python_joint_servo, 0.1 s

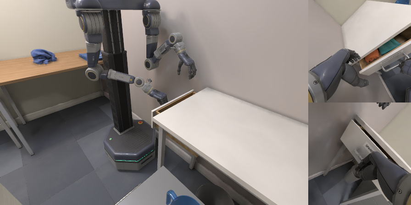R joints 3 -13 -43 86 -33 -24 29, 365 73 745, 26 15 -95, 82 48 30, 0, tips 15 41 124, 21 51 126, 4 49 125, -12 49 121, -28 52 110. L joints -2 4 5 126 1 -94 -2, 411 204 951, 0 0 -100, -100 0 0, 78, tips 15 0 124, 21 -93 125, 4 -93 125, -13 -94 122, -27 -95 107. Torso joints 628. Base. Camera 942 -556 1313, -62 57 -54, 67 74 1
right.servo_j([0.051, -0.221, -0.752, 1.492, -0.570, -0.418, 0.498])
right.gripper.move(0.000)
right.move_thumb(0.015, 0.041, 0.124)
right.move_index(0.021, 0.051, 0.126)
right.move_middle(0.004, 0.049, 0.125)
right.move_ring(-0.012, 0.049, 0.121)
right.move_little(-0.028, 0.052, 0.110)
left.servo_j([-0.037, 0.073, 0.084, 2.208, 0.025, -1.634, -0.040])
left.gripper.move(0.078)
left.move_thumb(0.015, 0.000, 0.124)
left.move_index(0.021, -0.093, 0.125)
left.move_middle(0.004, -0.093, 0.125)
left.move_ring(-0.013, -0.094, 0.122)
left.move_little(-0.027, -0.095, 0.107)
torso.move(0.628)
base.move(0.000, 0.000, 0.000)

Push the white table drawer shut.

right.servo_j([0.035, -0.089, -0.750, 1.425, -0.455, -0.443, 0.472])
right.move_thumb(0.015, 0.045, 0.123)
right.move_index(0.021, 0.048, 0.124)
right.move_ring(-0.012, 0.051, 0.122)
left.servo_j([-0.037, 0.074, 0.084, 2.208, 0.026, -1.635, -0.041])
left.move_index(0.021, -0.094, 0.125)
left.move_ring(-0.013, -0.093, 0.122)
left.move_little(-0.028, -0.096, 0.107)
